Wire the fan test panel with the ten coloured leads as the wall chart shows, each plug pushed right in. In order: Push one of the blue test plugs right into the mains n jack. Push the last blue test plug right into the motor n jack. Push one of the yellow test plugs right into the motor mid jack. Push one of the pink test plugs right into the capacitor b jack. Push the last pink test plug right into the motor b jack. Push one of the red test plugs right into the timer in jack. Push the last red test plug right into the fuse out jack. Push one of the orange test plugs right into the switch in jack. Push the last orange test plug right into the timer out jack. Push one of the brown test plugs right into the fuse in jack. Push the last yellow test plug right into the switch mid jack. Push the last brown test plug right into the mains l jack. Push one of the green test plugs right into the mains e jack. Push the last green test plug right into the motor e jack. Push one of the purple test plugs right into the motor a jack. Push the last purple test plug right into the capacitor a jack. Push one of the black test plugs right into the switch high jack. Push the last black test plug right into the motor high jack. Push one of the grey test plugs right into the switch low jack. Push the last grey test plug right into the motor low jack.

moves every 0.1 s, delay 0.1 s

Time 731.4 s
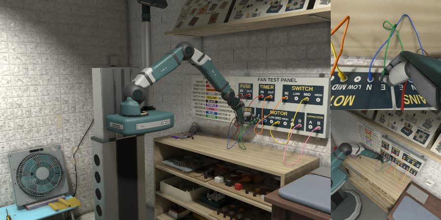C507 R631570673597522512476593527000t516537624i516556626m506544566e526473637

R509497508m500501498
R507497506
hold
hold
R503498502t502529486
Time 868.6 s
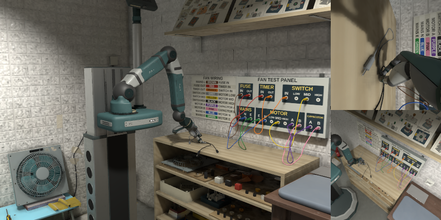C507 R555606700560578484526500597000t514536624i516556625m507545564e505476669

R502504500497491484500
R501505500497492483500m500500499
R501504500498494487500t502509498i501492498m500499500
Rt502501499i500500499m500499505
Rt502493500i499507500m500497506
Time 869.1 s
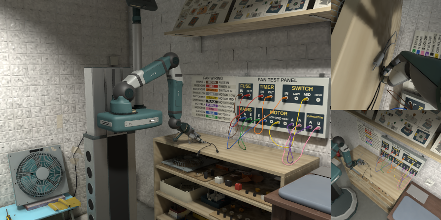C507 R556607700580559491512500599000t513536624i516557626m507544564e508484673

Rt502492500i499510500m500499506
Rt502492500i499510500
Ri499509500m500500502
Rt500499500i499508500m500500502
Ri500506501m500500502
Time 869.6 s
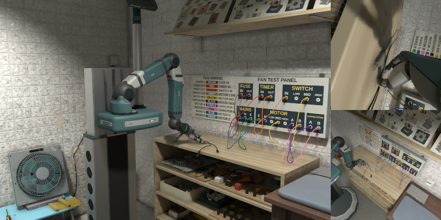C507 R556607700580559491512500599012t515527624i515566625m507543571e509485673

Rm500500502
Ri500502501m500500502
Ri500500501m499501502
hold
Ri500499500
